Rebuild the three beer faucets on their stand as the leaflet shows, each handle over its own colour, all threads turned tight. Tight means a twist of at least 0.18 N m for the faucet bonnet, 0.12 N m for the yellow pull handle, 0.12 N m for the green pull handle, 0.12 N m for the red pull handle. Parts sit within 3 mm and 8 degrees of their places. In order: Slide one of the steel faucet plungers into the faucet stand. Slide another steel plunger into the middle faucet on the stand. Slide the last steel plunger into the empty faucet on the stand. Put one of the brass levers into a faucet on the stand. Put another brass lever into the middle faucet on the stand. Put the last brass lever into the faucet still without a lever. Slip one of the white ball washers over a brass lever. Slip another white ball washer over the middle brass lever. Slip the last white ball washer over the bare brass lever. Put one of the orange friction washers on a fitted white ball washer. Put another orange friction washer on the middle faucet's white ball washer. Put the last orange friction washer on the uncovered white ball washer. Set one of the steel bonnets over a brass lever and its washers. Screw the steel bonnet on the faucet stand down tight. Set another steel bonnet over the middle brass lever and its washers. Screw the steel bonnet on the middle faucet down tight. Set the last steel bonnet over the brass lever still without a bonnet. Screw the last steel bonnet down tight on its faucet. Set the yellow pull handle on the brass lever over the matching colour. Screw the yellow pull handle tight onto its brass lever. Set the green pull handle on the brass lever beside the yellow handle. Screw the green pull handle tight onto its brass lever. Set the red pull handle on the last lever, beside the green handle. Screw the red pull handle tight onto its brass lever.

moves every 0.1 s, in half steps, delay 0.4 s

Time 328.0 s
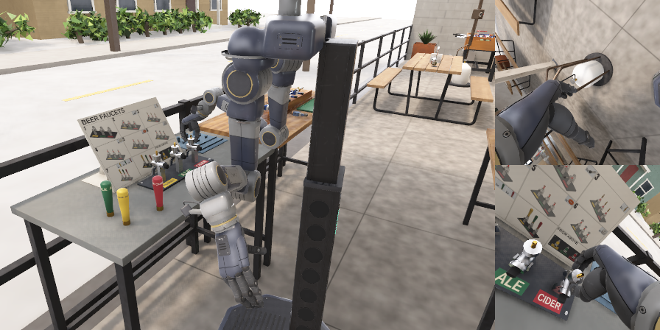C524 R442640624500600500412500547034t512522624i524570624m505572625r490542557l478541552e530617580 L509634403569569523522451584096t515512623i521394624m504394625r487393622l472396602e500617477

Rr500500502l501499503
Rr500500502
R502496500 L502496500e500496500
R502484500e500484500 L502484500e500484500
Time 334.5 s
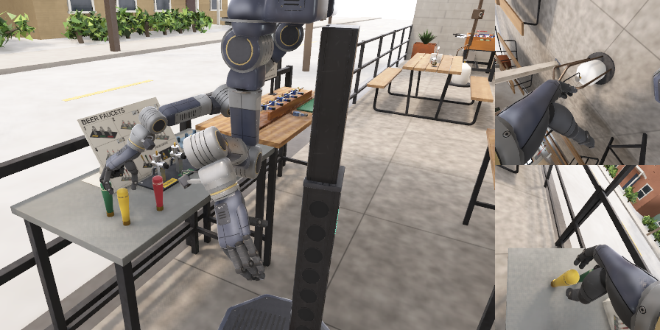C524 R405636500499600500407499464051t515514625i523580625m506580625r490540566l479539559e485581566 L509615402569569523522450584096t515512623i521394624m504394625r487393622l472396602e501598477

R502498502
hold
Rt500506500i500496500m500496500
Rt500514500i500488500m500488500
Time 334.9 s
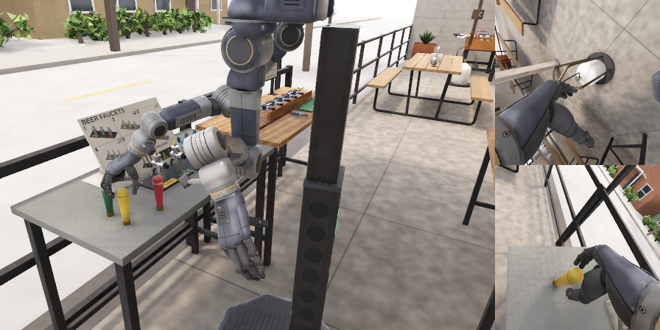C524 R405639500499600500407499464051t515514625i523580625m506580625r490540566l479539559e486581566 L509615402569569523522450584096t515512623i521394624m504394625r487393622l472396602e501598477

Ri500488500m500488500
Rt500511500i500488500m500488500
Rt501504499i500499500m500499500
Rt502514495i499495498m500496497r500500498l500501498
Rt503525491i499490496m500492495r500500497l501500497
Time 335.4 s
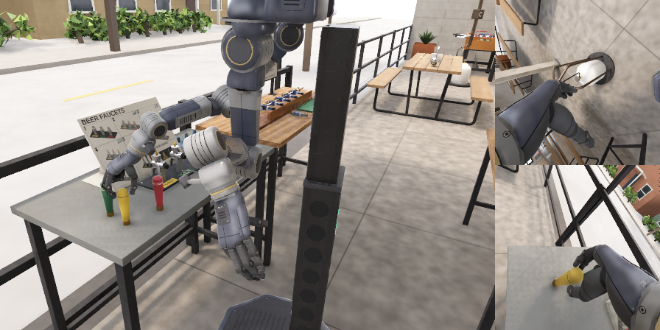C524 R405639500499600500407499464030t515525625i523570625m506570625r490540566l479539559e486581566 L509615402569569523522450584096t515512623i521394624m504394625r487393622l472396602e501598477

Rt503527490i498486496m500488495l501500497
Ri498485496m500487496r500500497l501501497
Rr500500497l501501498
Rt502525491l500500498
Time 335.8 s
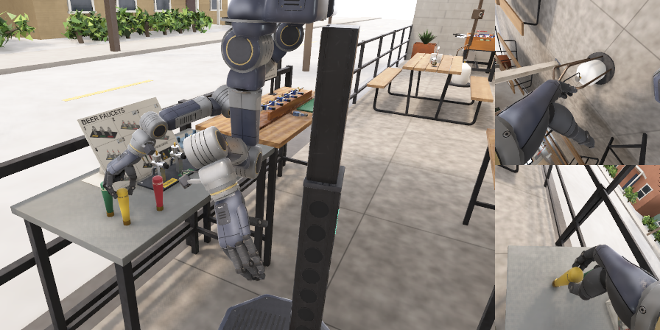C524 R405639500499600500407499464026t515528624i524570625m506569624r490540564l479539558e486581566 L509615402569569523522450584096t515512623i521394624m504394625r487393622l472396602e501598477

Rr500500497l500500498
hold
R502496500r500501497l500501498
R502490502
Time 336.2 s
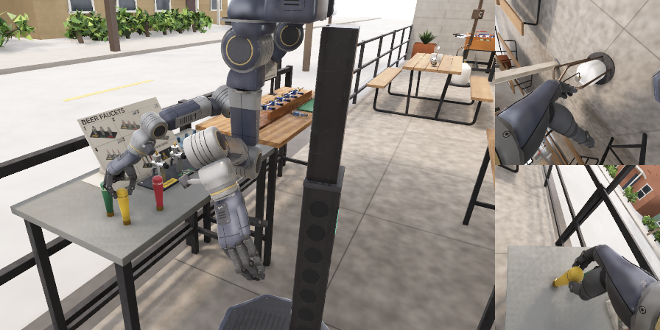C524 R405639500499600500407499464025t515528624i524569625m506568625r490540561l479540555e486581566 L509615402569569523522450584096t515512623i521394624m504394625r487393622l472396602e501598477

R504482502e494494508
R503476508500498500500r500501498l500501499
R503472516500494500500
R506470530500490500500
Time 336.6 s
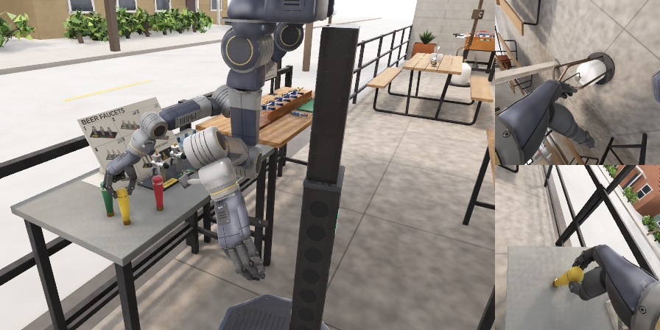C524 R405638500499600500407499464025t515528624i524569625m506568625r490541558l478541552e486581566 L509615402569569523522450584096t515512623i521394624m504394625r487393622l472396602e501598477

R509468545500486500500r500502499
R510462559500482500500
R512456571500478500500
R513456581500476498500
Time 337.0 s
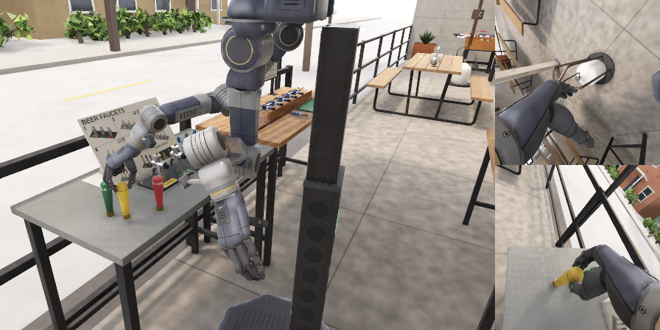C524 R406633504499600500408499460025t515528624i524569625m506568625r490542556l478541551e486581571 L509615402569569523522450584096t515512623i521394624m504394625r487393622l472396602e500598477

R513456587500474498500
R512456589500474500500
R512456591500474500500
R514456593500472498500
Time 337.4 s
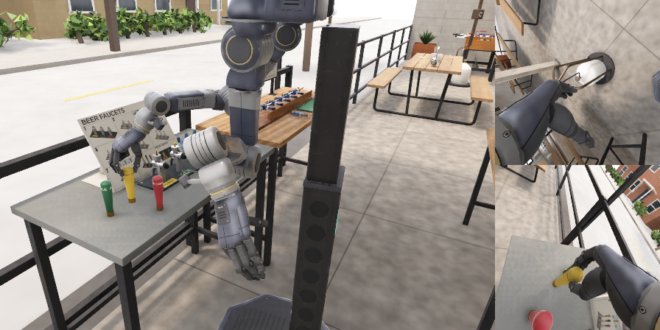C524 R408624519499600500416499446025t515528624i524569625m506568625r490543556l478542551e490584581 L509615402569569523522450584096t515512623i521394624m504394625r487393622l472396602e500598477

R514458593500472498500e503486548
R512460593500474500500e501482548
R512462593500474500500
R512464591500474498500
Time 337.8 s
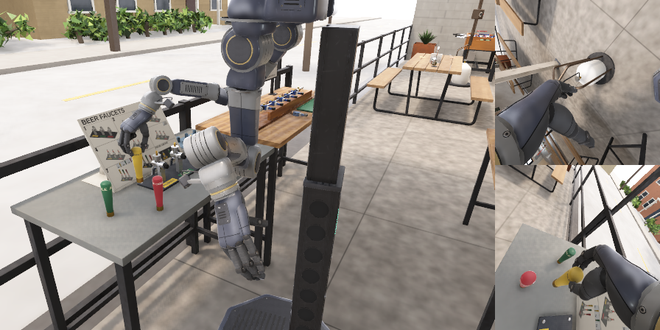C524 R410615539499600500429499430025t515528624i524569625m506568625r490543556l478542551e494584592 L509615402569569523522450584096t515512623i521394624m504394625r487393622l472396602e500598477

R513470583502476498500
R512476571502480498500
R508480561500484500500
R507484547500488500500
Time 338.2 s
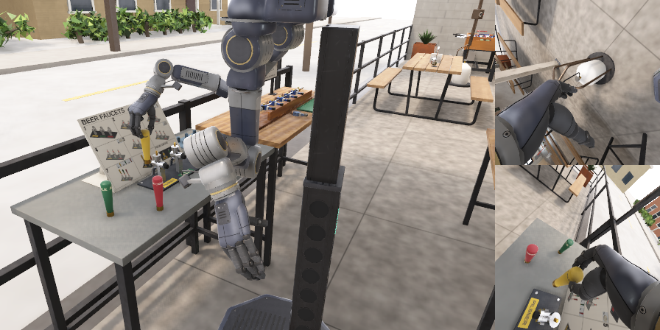C524 R413606559499600500444499417025t515528624i524569625m506568625r490543556l478542551e495580601 L509615403569569523522451584096t515512623i521394624m504394625r487393622l472396602e501598477

R506490534500490498500
R504496526500492498500
R505500520500494500500
R505500510
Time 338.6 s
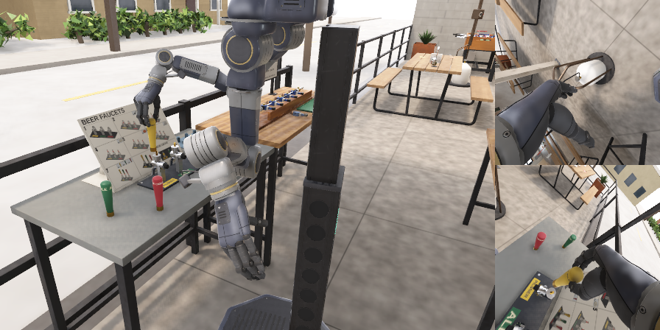C524 R414602572499600500455500411025t515528624i524569625m506568625r490543556l478542551e495577606 L509615403569569523522451584096t515512623i521394624m504394625r487393622l472396602e501598477

hold
hold
hold
hold
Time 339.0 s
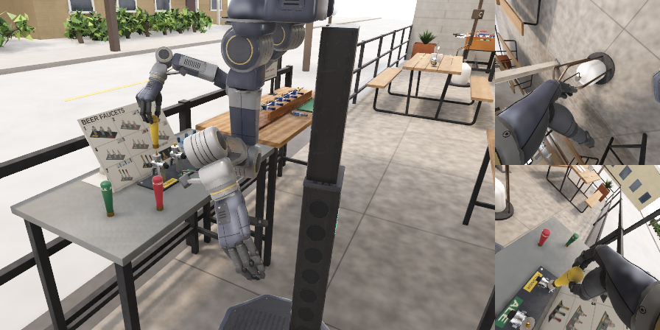C524 R415602577500600500460500409025t515528624i524569625m506568625r490543556l478542551e494575608 L509615403569569523522451584096t515512623i521394624m504394625r487393622l472396602e501598477

hold
hold
R502498498
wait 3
R502504500
R502510498
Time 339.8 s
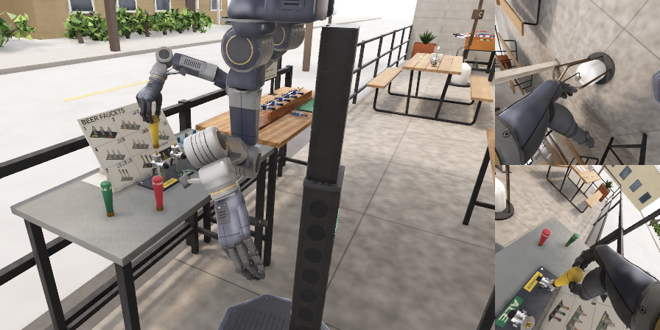C524 R415602577500600500459500409025t515528624i524569625m506568625r490543556l478542551e494575608 L509615403569569523522451584096t515512623i521394624m504394625r487393622l472396602e501598477

R502512498
R502510498
R504508500500502500500
R504508500
R502506500
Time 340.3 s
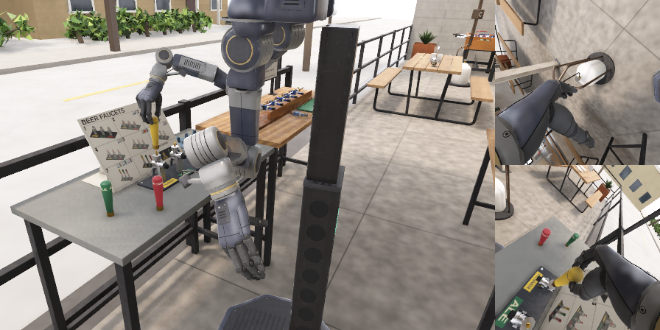C524 R415604576500600500459500409025t515528624i524569625m506568625r490543556l478542551e495576607 L509615403569569523522451584096t515512623i521394624m504394625r487393622l472396602e501598477

R502504500
R502502500
hold
hold
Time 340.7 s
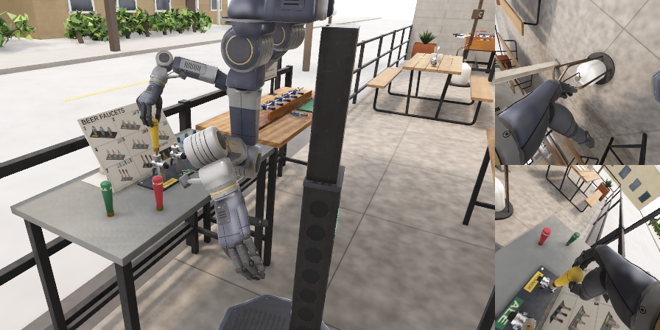C524 R415606576500600500459500409025t515528624i524569625m506568625r490543556l478542551e495577607 L509615403569569523522451584096t515512623i521394624m504394625r487393622l472396602e501598477

hold
R502498496500512500500t503529490i498485496m499488495
R504498498500528500500t503531488i498484495m499487494
R504498498500548500500
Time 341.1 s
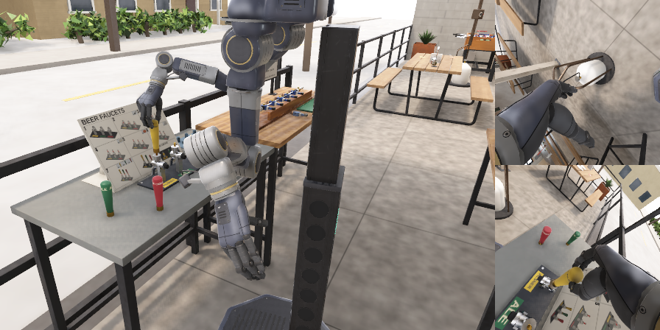C524 R415607577500600500459500409025t515527624i523568625m506567625r490543556l478542551e495577607 L509615403569569523522451584096t515512623i521394624m504394625r487393622l472396602e501598477

R502498498500568500500t504530489
R502498498500584500500e546538475
R502498498500594500500
R502498498500600502500
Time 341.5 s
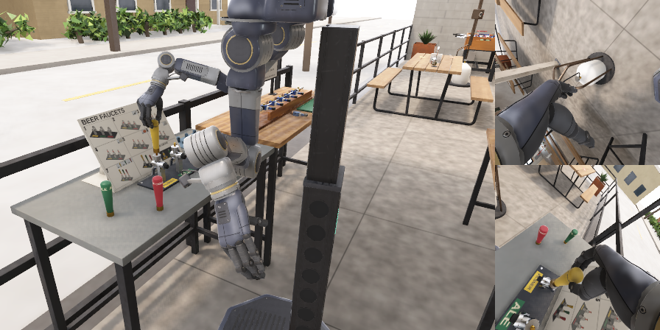C524 R415607577500600500446500416025t514527624i523568625m506567624r490543556l478542551e500581605 L509615403569569523522451584096t515512623i521394624m504394625r487393622l472396602e501598477

R502498498502600502500
R500498498502600500500t504529490i498486496m500488496
R500498498500600500500
R500498500500600500500
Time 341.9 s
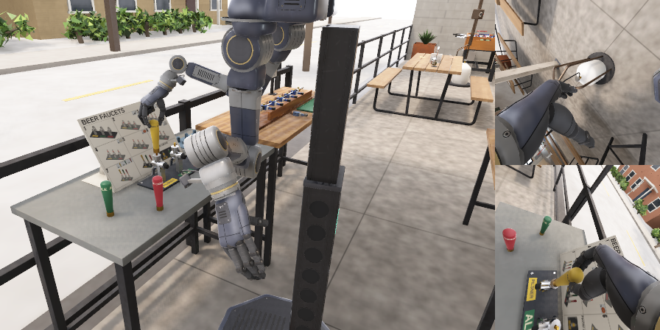C524 R415607577500600499406500466025t514527624i523568625m506567624r490543556l478542551e508589598 L509615403569569523522451584096t515512623i521394624m504394625r487393622l472396602e501598477

R500498500502594500500e447482477
R500498500502558502500
R500498500502522502500t505528490i499486496m500488495
R502498502
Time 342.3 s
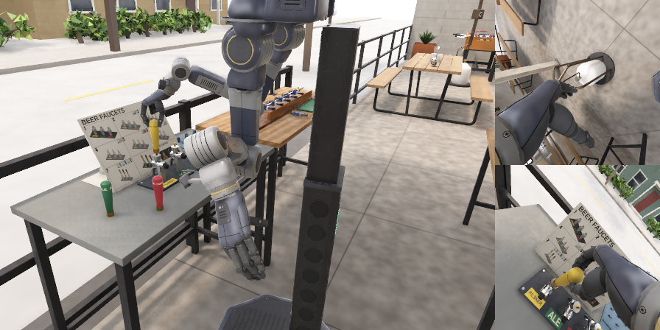C524 R415607576500600499408500540025t513527624i523568625m506567625r490543556l478542551e504590590 L509615402569569523522451584096t515512623i521394624m504394625r487393622l472396602e500598477

hold
Rt504521494i498490497m500491497
Rt501507498i499497499m500497499
Rt500499500i500501500m500501500
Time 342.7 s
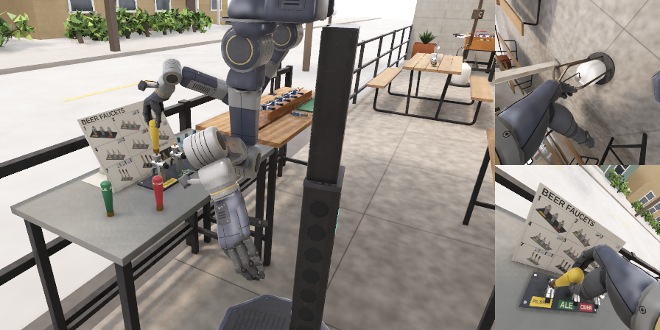C524 R415607576499600500429499570025t513527624i524567625m506567625r490543556l478542551e500588588 L509615402569569523522451584096t515512623i521394624m504394625r487393622l472396602e500598477

Rt500498500i500502500m500502500
Rt500498500i500503500m500503500
Rt500497500i500504500m500504500
Rt501489499i500511500m500510500r500498504l500499501
Rt502490500i500508500l501498505
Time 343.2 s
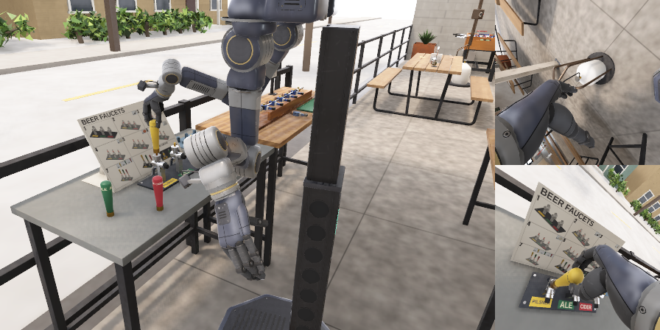C524 R415607576499600500429499570030t513524624i524569625m506569625r490543556l478542551e500588588 L509615402569569523522451584096t515512623i521394624m504394625r487393622l472396602e500598477

Rt502494500r500498507l500499504
Rr500499504l500499503
R500498500r500500503l500500502
R480494501r500500502
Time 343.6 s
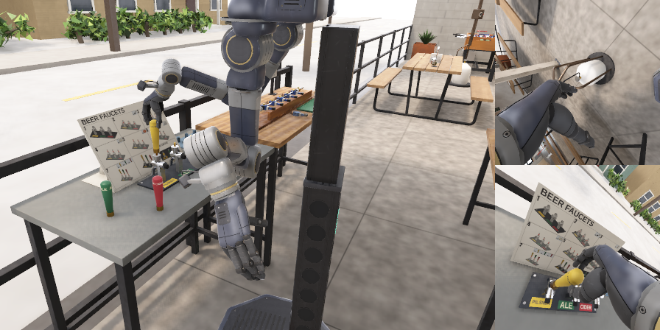C524 R415607576499600500429499570048t514515624i524578625m506578625r490542559l478540553e500588588 L509615402569569523522451584096t515512623i521394624m504394625r487393622l472396602e500598477

R460492503500498500500r500500502l501500502
R459494511500490500500r500500502
R469498520500482500500t500501500l500500502
R480498525500480500500r500499501
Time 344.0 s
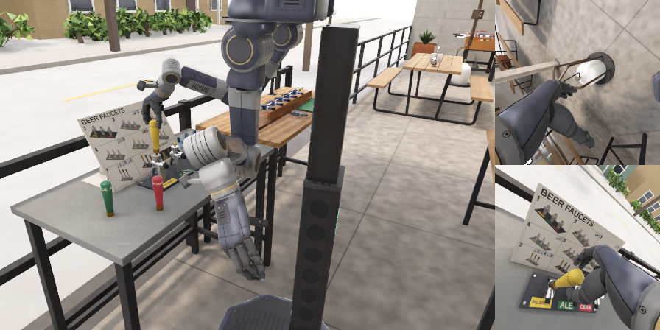C524 R413606576499600500429499570050t515514624i524579625m506579625r490541563l478540557e498587588 L509615402569569523522451584096t515512623i521394624m504394625r487393622l472396602e500598477

R490498529500480500500t498506500l500500501
R502500530500480502500
R514500529500480502500t493505500
R525500522500478500500t489502500
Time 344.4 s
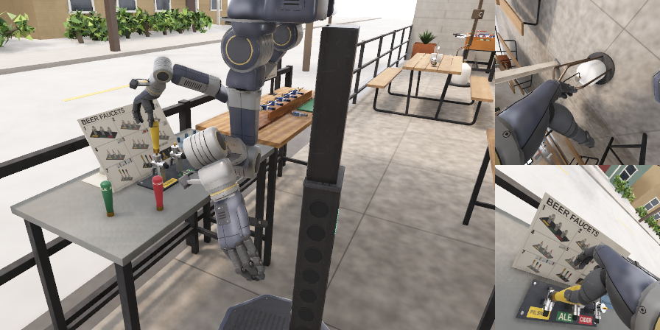C524 R405606579500600500421500561054t519510624i524579625m506579625r490541565l478540559e494584590 L509616402569569523522450584096t515512623i521394624m504394625r487393622l472396602e500598477

R531502510500476498500t488496500
R533504492500476498500t491491500
R529502478500478500500t496489500
R518500471500478502500t500490500
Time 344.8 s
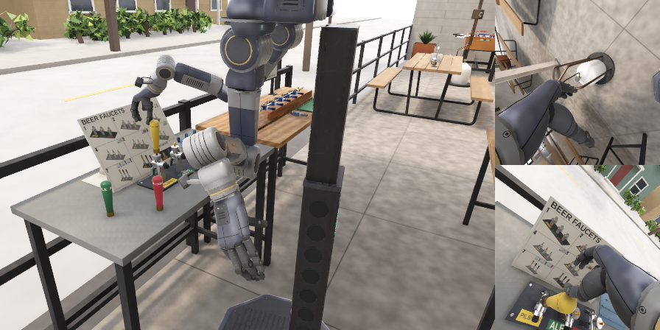C524 R405605584499600500413499549040t518524624i524579625m506579625r490540566l478539559e498586593 L508615402569569523522450584096t515512623i521394624m504394625r487393622l472396602e500598477

R506502464500478500500t503491500
R494502466500480500500t506494501e492494507
R486500467500480500500t508498501
R479498477500480500500t510504501
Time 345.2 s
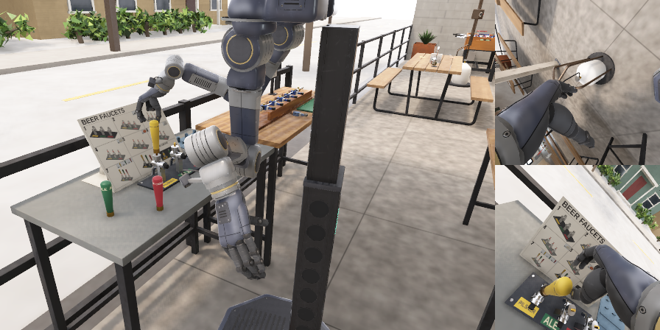C524 R410606581499600500406499533049t507515623i524579625m506579625r490540566l478539559e503588593 L509615403569569523522451584096t515512623i521394624m504394625r487393622l472396602e500598477

R475500486500478502500t509509501
R474500500500478502500t506512501
R477500515500480500500t502514500
R486498525500480502500t498513500
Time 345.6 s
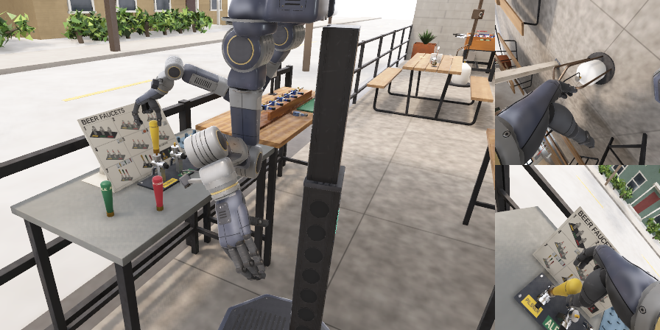C524 R408606574500600500402500518061t512503624i524579625m506579625r490540566l478539559e501587595 L509615403569569523522451584096t515512623i521394624m504394625r487393622l472396602e501598477

R498498530500480502500t494510500
R512500529500480500500t492504500
R523500521500478500500t490498500
R531502510500478500500t491492500
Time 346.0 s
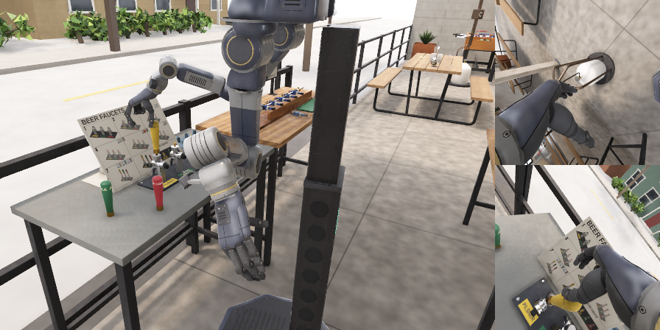C524 R403606575500600500400500502048t524516624i524579625m506579625r490540566l478539559e498584597 L508616402569569523522450584096t515512623i521394624m504394625r487393622l472396602e501598477

R536504498500478500500t493488501
R533504482498478500500t498484501
R526502472498478500500t502485501
R516500465500478500500t506489501
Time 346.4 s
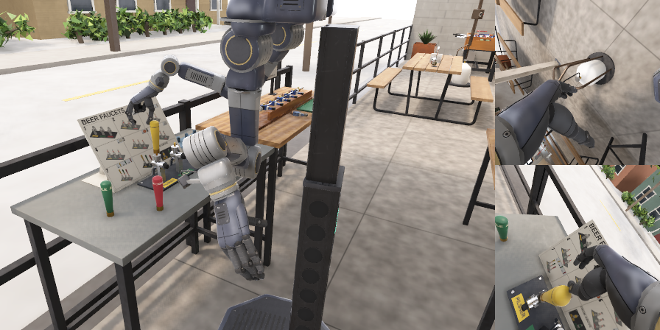C524 R405606579499600501401499486036t513528623i524579625m506579625r490540566l478539559e501585599 L508615403569569523522451584096t515512623i521394624m504394625r487393622l472396602e501598477

R504500462500480498500t509494501
R492500465500480498500t510500501
R484500473500480500500t509506501
R479500487500480502500t505511501
